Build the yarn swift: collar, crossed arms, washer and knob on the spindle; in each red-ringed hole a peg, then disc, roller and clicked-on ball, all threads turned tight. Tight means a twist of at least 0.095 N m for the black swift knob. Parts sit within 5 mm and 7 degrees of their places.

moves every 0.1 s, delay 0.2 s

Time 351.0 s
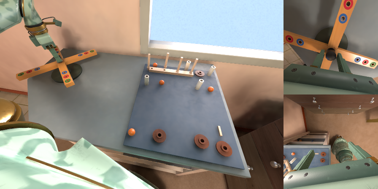C552 R612545250500600500504500400110e621514182 L391585377499600500571501430041e379534305 E530552

L500500499501442500500
L500500499500443499500
L500500500500443499500
L500499500500442500500
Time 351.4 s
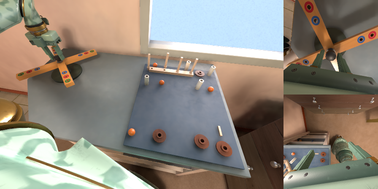C552 R612545250500600500504500400110e621514182 L391585377498600500600502504041e379534305 E530552

L500499500500442500500
L500500499500442500500
L499500499501443500500
L499499500501443500500
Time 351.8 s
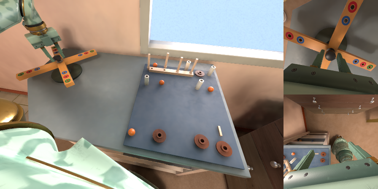C552 R612545250500600500504500400110e621514182 L391585377499600500571501570041e379534305 E530552

L500499500500443499500
L501500500500442499500
L500500499500443500500
L500500499500443500500
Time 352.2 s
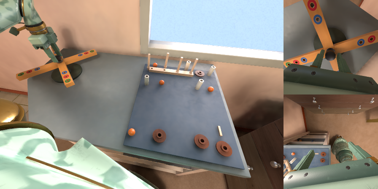C552 R612545250500600500504500400110e621514182 L391585377499600500486500599041e379534305 E530552

L500499499500442500500
L500499500500442499500
L499500500501443499500
L499500500501443500500
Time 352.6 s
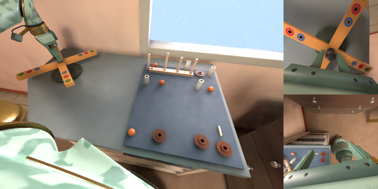C552 R612545250500600500504500400110e621514182 L391585377498600500418499557041e379534305 E530552

L500499499500451500500
L501499499500472500500
L500500500500491500500
hold
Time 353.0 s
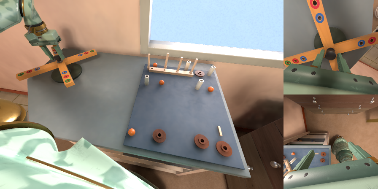C552 R612545250500600500504500400110e621514182 L391585377499600500401499487041e379534305 E530552

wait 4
L500499499
hold
hold
L500499500
hold
